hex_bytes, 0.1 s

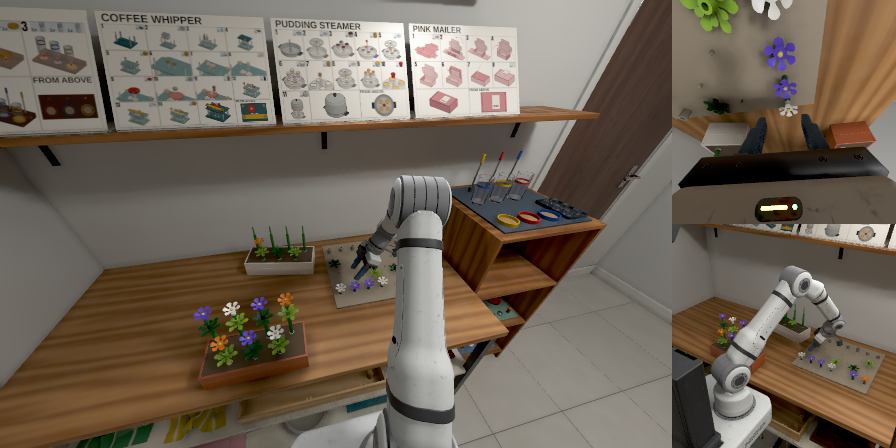R 77 648 621, -48 87 -8, 16 0 -99, 49. Base. Camera 765, 0 56 83, 100 0 0

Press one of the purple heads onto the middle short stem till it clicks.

8588108847FE8037E18D8800800800
